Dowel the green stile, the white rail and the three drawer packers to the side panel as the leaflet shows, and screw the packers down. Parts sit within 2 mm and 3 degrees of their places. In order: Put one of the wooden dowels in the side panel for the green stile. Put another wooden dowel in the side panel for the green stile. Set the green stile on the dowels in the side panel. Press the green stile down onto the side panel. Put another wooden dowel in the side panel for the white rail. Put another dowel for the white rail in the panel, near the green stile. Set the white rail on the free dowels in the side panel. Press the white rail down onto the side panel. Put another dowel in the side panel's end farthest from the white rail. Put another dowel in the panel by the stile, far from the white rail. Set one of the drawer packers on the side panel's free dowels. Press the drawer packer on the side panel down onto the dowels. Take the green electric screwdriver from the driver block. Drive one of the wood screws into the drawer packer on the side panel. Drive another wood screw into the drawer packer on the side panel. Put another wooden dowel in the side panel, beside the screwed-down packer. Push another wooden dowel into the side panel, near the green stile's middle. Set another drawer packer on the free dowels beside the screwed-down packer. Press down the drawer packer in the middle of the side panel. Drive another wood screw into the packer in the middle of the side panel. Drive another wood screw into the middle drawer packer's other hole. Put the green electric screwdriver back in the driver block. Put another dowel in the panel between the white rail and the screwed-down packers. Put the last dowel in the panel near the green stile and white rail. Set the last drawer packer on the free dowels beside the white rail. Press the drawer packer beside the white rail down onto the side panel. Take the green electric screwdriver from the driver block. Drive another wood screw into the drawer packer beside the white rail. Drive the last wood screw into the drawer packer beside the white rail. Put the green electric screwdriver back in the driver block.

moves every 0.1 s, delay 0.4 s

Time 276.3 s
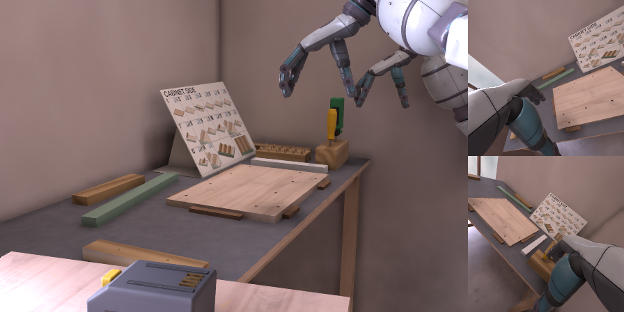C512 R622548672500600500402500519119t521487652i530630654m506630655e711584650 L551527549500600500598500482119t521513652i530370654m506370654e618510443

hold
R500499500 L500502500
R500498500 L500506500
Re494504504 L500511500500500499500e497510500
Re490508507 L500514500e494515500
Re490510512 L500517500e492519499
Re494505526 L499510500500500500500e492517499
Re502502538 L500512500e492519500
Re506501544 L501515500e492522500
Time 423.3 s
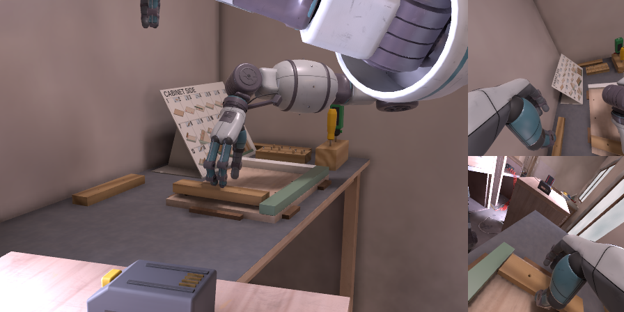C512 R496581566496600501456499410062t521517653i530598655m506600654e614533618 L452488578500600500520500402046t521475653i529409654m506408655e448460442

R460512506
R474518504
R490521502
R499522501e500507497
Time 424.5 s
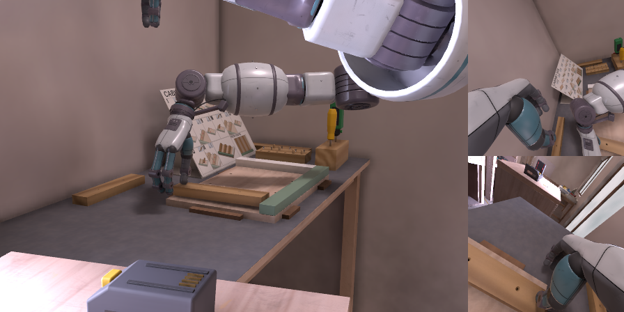C512 R466588570500600504456504411061t520517652i530598655m506598655e583530604 L453488577500600500520500402046t521475653i529409654m506408655e448459442

hold
R502527504
R502528504
R502530504
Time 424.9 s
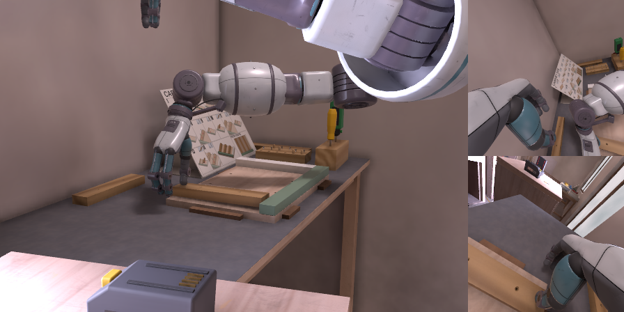C512 R465589570502600506455506411061t521517653i530598655m506598655e582530603 L453488577500600500520500402046t521475653i529409654m506408655e448460442

R502530503t503502501
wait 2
R502515504t503503501
R504500503
R512488498t504502501e520505512
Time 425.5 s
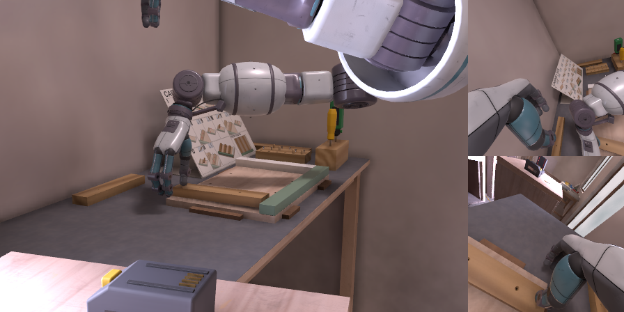C512 R465589570502600507455507411061t521517653i530598655m506598655e582530603 L453488577500600500520500402046t521475653i529409654m506408655e448459442

R523479490e527500518
R536481483t499498500e534501520
R544492478t498498499e538506518
R547500477e539508517
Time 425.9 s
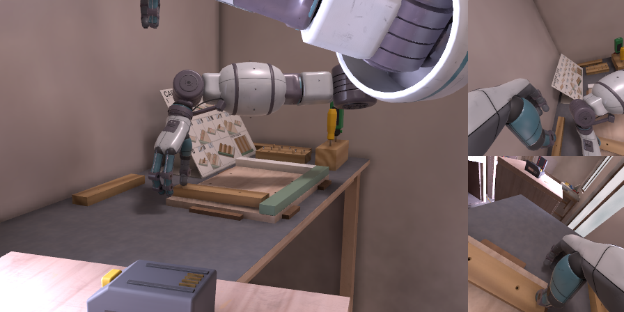C512 R466589570502600506456506410058t520520654i530598655m506598655e583530604 L452488577500600500520500402046t521475653i529409654m506408655e448460442

R546503478e538508515
R546504478e537508513
R546502478e535505511
R547503476e534505510
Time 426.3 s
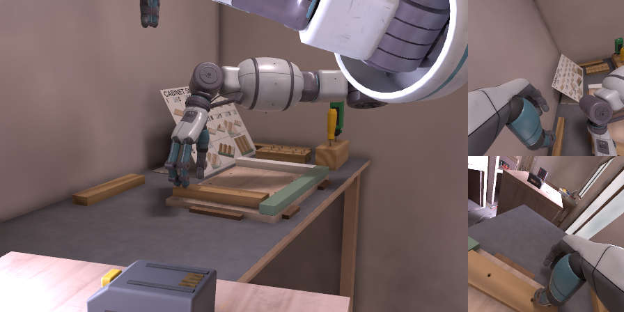C512 R478582564499600502455501410059t522519654i530598655m506598655e596530612 L452487578500600500520500402046t521475653i529409654m506408655e448459442

R544505477
R531512484
R515518493
R504522498
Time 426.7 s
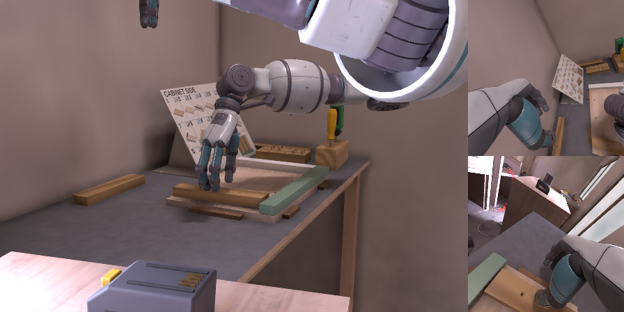C512 R497582555499600501455500411060t522518653i530598655m506598655e611532617 L451488578500600500520500402046t521475653i529409654m506408655e448459442

R500522500
R500524500t499500500
R501530500
R501530501
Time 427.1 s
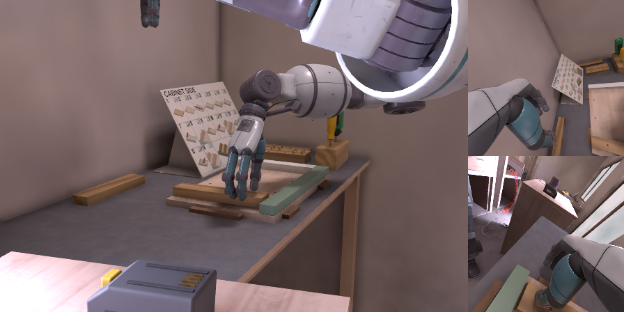C512 R510586548499600501455500411060t522518653i530598655m506598655e621536619 L452488578500600500520500402046t521475653i529409654m506408655e448459442

R500530503t499502501
hold
R501528503t499503502
hold
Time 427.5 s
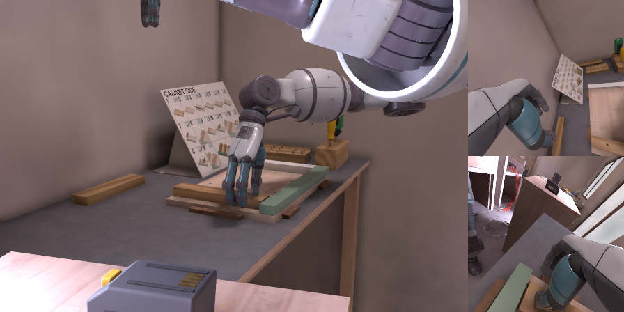C512 R510589548501600504455504411062t522516652i530598655m506598655e619536618 L453487577500600500520500402046t521475653i529409654m506408655e448459442

Rt498503503
R501526503t499501502i500503500m500502500e518520497
R501519503t499500502m500503500
R501510504t499499501
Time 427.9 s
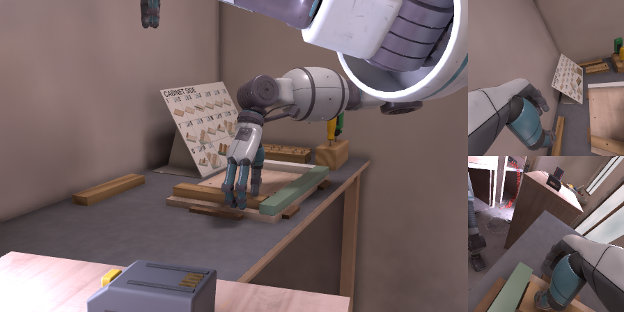C512 R510590548502600507455508411062t522516652i530598655m506598655e618535618 L452488577500600500520500402046t521475653i529409654m506408655e448460442

R501498504
R501485504
R502463505495501503500t499497500e511488507
R506446510497503502500t500498499e511475511
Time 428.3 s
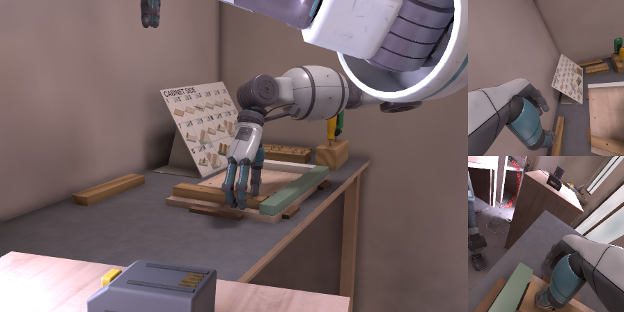C512 R510589548503600508455508411063t521517654i530600655m506600655e617534619 L452488577500600500520500402046t521475653i529409654m506408655e448460442

R515453525499508501500t501499499e527476513
R523470543499514500500e546483514
R528482554499518500500e557487512
R530487558499518500500e559488509
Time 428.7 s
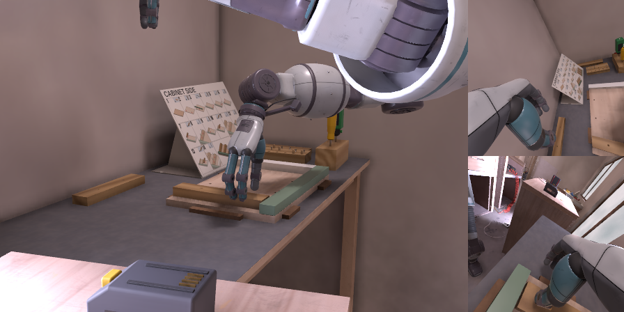C512 R511582549500600502455502411065t521516654i530601655m506601655e621533620 L452488578500600500520500402046t521475653i529409654m506408655e448460442

R530488558500518500500e558487506
R530489556500518499500e555488503
R530488555500519499500e553488500
R530488556500519500500e551487497
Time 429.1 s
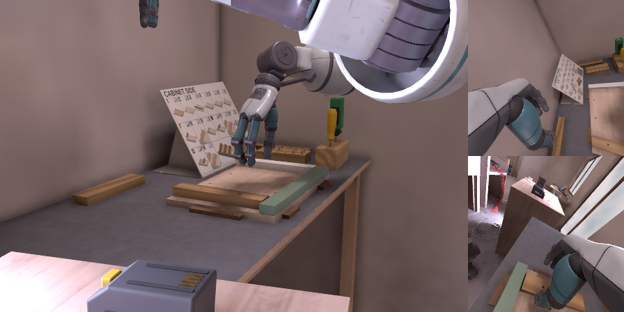C512 R519567564499600501440500420066t521515654i530601655m506601655e637525626 L452488578500600500520500402046t521475653i529409654m506408655e448460442

R530489557500518500500e548487496
R530489557500518500500e543487494
R530489557500518499500e540488493
R529487557501518499500e537487492
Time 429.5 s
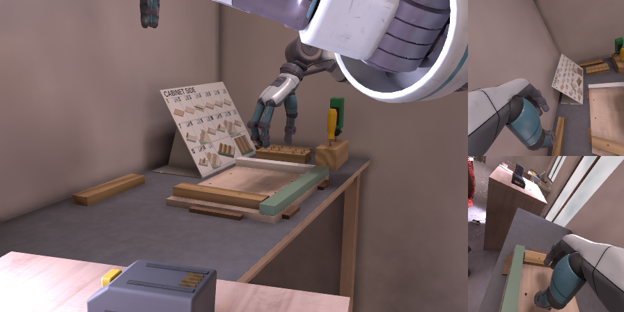C512 R531561588499600500421500439066t521515653i530601655m506601655e660519627 L452488578500600500520500402046t521475653i529409654m506408655e448460442

R529488556501518499500e534489492
R529489556500519500500e532490491
R530489556500519500500e529491491
R530487557501518500500e525489492
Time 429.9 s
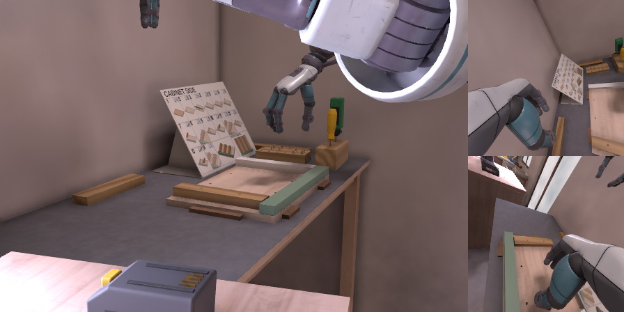C512 R544556612499600500408499461066t521515653i530601655m506601655e679514625 L452488578500600500520500402046t521475653i529409654m506408655e448459442

R529488557501518500500e521490493
R529488557501518500500e518491493
R529488556501518500500e514491494
R530488556500519499500e512493495
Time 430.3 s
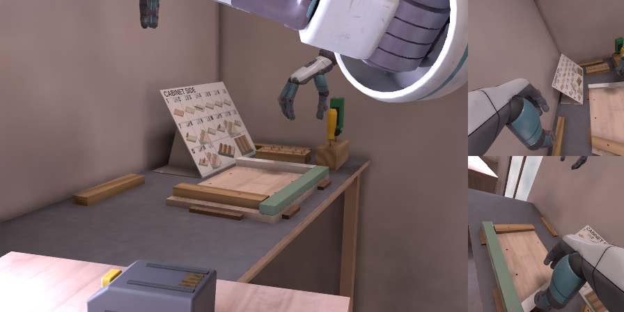C512 R556551636499600500401499487066t521515653i530601655m506601655e692510621 L452488578500600500520500402046t521475653i529409654m506408655e448459442

R530489557500519499500e508493497
R529488557501518500500e506493498
R529487557501518500500e503493499
R529489555501518499500e499495501
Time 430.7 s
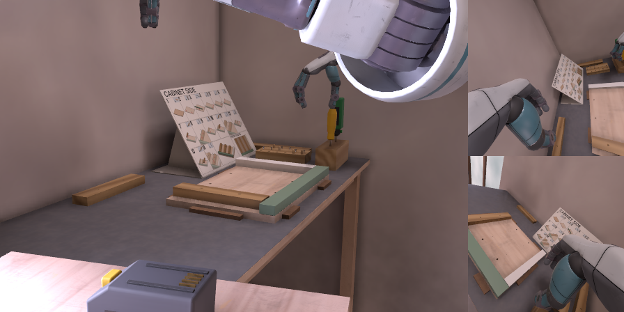C512 R569545659499600500401499513066t521515653i530601655m506601655e700506619 L452488578500600500520500402046t521475653i529409654m506408655e448459442

R524489546501515499500e498495501
R517492535502512500500e497496502
R511495525502508500500
R508498516501505499500
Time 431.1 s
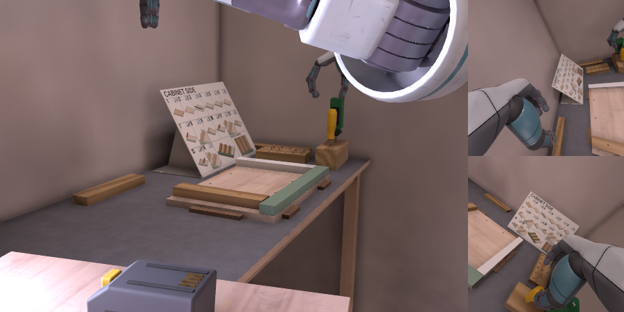C512 R581541683499600500408500539066t521515653i530601655m506601655e703503618 L452488578500600500520500402046t521475653i529409654m506408655e448460442

R503498508
R501499503501501500500
hold
hold
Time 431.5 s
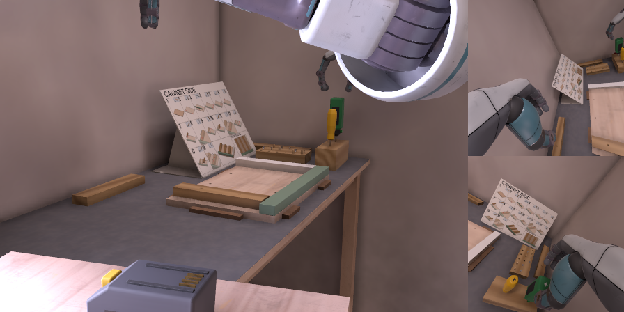C512 R590537699499600500417499555066t521515653i530601655m506601655e702501618 L452488578500600500520500402046t521475653i529409654m506408655e448459442

hold
Re501492500
R499500500e502486500
Re502483500
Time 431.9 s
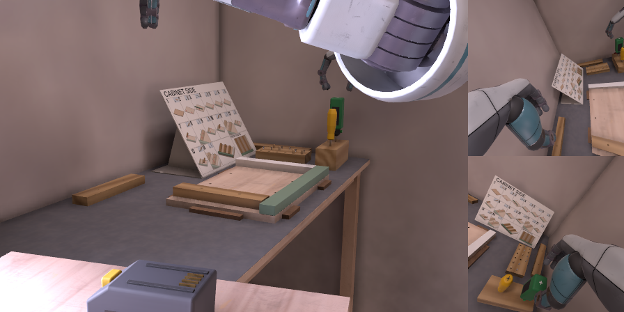C512 R591536701500600501418499557066t521515653i530601655m506601655e701501618 L452488578500600500520500402046t521475653i529409654m506408655e448459442

R500501499e503484499
Re502484499
Re502485499
Re501484499
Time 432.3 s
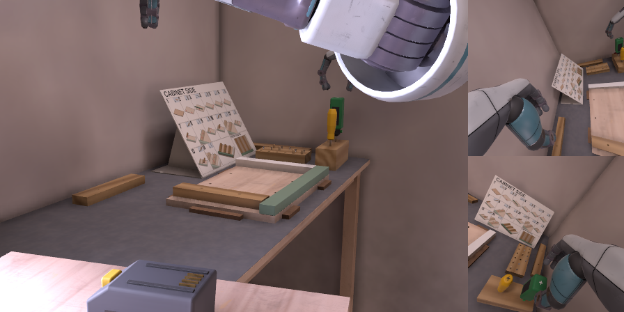C512 R591536701500600501418499557066t521515653i530601655m506601655e702498618 L452488578500600500520500402046t521475653i529409654m506408655e448459442

Re501484499
Re500482499
Re500485499
Re501484498
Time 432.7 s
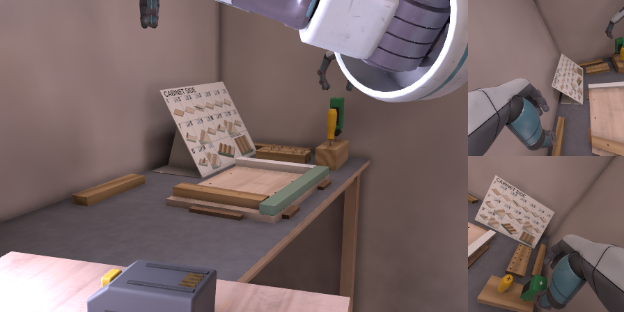C512 R591536701500600501418499557066t521515653i530601655m506601655e703492618 L452488578500600500520500402046t521475653i529409654m506408655e448459442

Re499484499
hold
hold
hold
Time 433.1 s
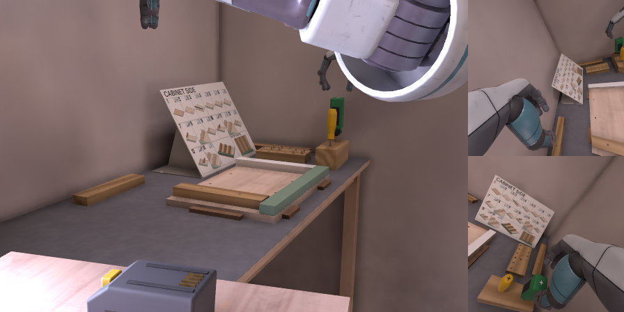C512 R591536701500600501418499557066t521515653i530601655m506601655e703485618 L452488578500600500520500402046t521475653i529409654m506408655e448459442

hold
R500501501500499500500
R501509501500494500500
R501517501500488500500
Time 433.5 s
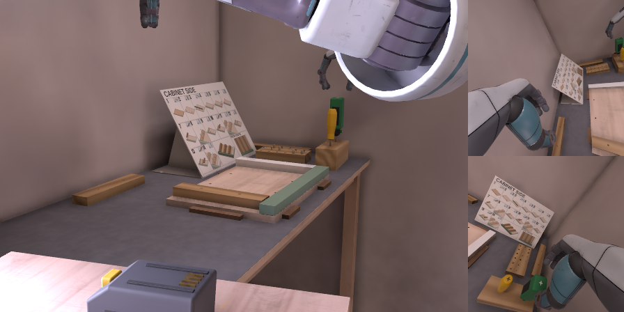C512 R591536701500600501418499557066t521515653i530601655m506601655e703481617 L452488578500600500520500402046t521475653i529409654m506408655e448459442

R501523501500490499500
R500522501
R499515500
hold
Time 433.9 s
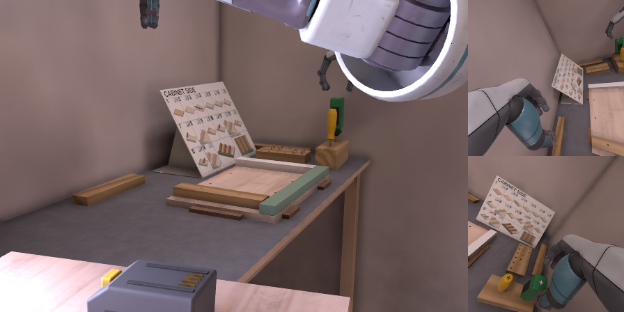C512 R591538701500600501416499554066t521515653i530601655m506601655e702482617 L452488578500600500520500402046t521475653i529409654m506408655e448459442

hold
hold
R500511500
R500523500e499504501
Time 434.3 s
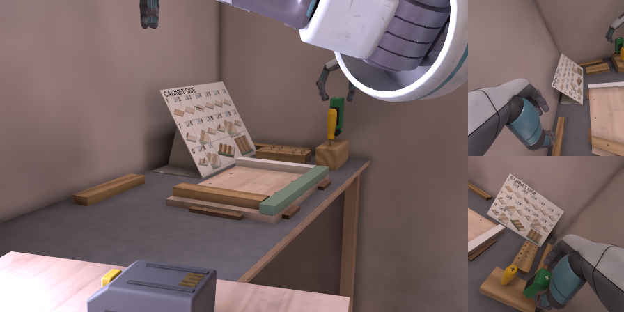C512 R591546702501600501411500546066t521515653i530601655m506601655e701485618 L452488578500600500520500402046t521475653i529409654m506408655e448459442

R501536500e499508501
R500538500500500501500e498511502
R500534499e499511501
R500523499
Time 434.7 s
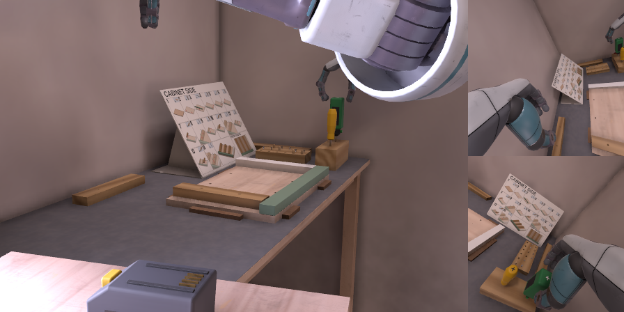C512 R591547701501600501411500547066t521515653i530601655m506601655e701486618 L452488578500600500520500402046t521475653i529409654m506408655e448459442

R500511500
hold
hold
hold
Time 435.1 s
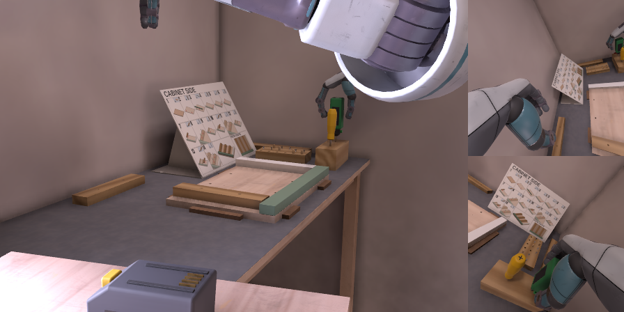C512 R591562701500600501411500546066t521515653i530601655m506601655e700490619 L452488578500600500520500402046t521475653i529409654m506408655e448459442

hold
hold
hold
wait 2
R500504500t500503500i500497500m500496500
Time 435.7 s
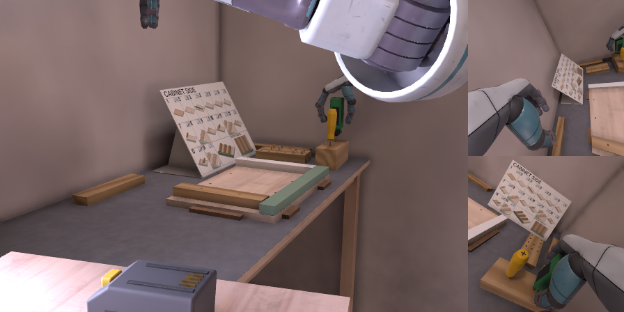C512 R591565701500600501411500546066t521515653i530601655m506601655e700491619 L452488578500600500520500402046t521475653i529409654m506408655e448459442

R501509500t500505500i500495500m500495500
R501510500m500495500
R500507500t500504500i500495500m500494500
Rt500504500i500494500m500494500
R500501500t500504500i500494500m500494500
Rt500504500i500494500m500494500
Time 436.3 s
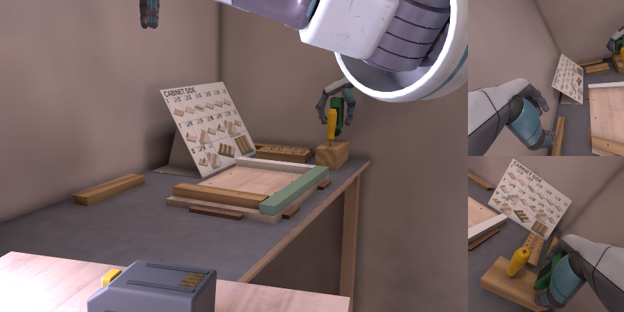C512 R591567701500600501411500546059t521518654i530597655m506597655e700491619 L452488578500600500520500402046t521475653i529409654m506408655e448459442

Rt500504500i500494500m500494500
Rt500505500i500494500m500494500
Rt500499500i500494500m500499500
Rt500501499i500498499m500498499
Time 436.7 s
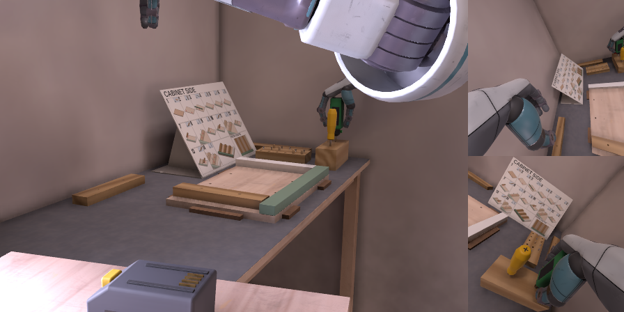C512 R591568701500600501411500546047t522523654i529590655m506590655e700492619 L452488578500600500520500402046t521475653i529409654m506408655e448459442

Rt501514497i500492498m500495498
Rt502528493i500484495m500490496
Rt503536490i500478493m500487496
Rt503534490i500478493
Ri500477493m501487496
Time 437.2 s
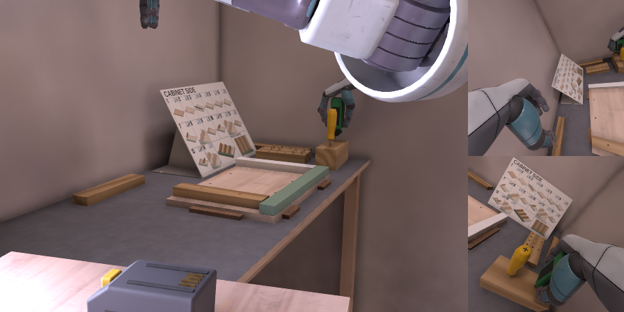C512 R591568701500600501411499546040t522525653i529585655m506586655e700492619 L452488578500600500520500402046t521475653i529409654m506408655e448459442

R500499500
R500495500
R500489500
R500480500
R500472499e503489498
